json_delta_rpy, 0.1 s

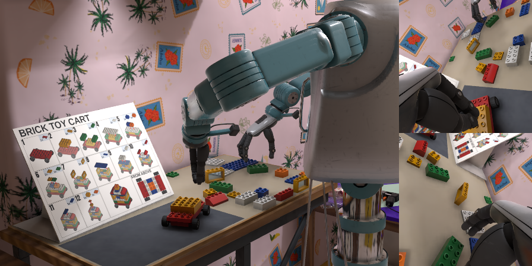R 357 -276 65, -1 0 -100, 83 56 -1, 74, tips 15 2 124, 24 91 126, 6 91 125. L 381 200 135, 0 -1 -100, -50 87 -1, 0, tips 14 -40 125, 23 -48 125, 6 -49 125. Base. Camera -130 1506 585, 35 -91 -23, -93 -36 -2

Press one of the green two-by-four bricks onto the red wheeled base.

{"right": {"position": {"x": 0.8, "y": -0.5, "z": -9.0}}}
